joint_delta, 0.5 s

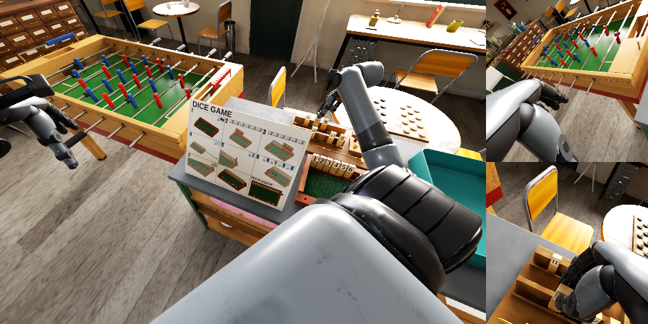R joints -6 49 33 93 46 -86 44, 425 -652 142, 9 39 -92, 50 -81 -29, 9, tips 17 33 123, 25 59 124, 6 58 125, -13 42 57. L joints 60 65 -39 134 61 -97 72, 517 123 353, 0 0 -100, -100 0 0, 96, tips 17 13 122, 29 -106 123, 6 -107 125, -18 -107 121. Torso joints 719. Base. Head -34 54. Camera 112 -41 624, 49 -33 -81, -56 -83 0

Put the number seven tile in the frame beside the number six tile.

R325380680670561463439491t502517494i499493498m500489495r500499500 L500501501502500500501500 B500500500
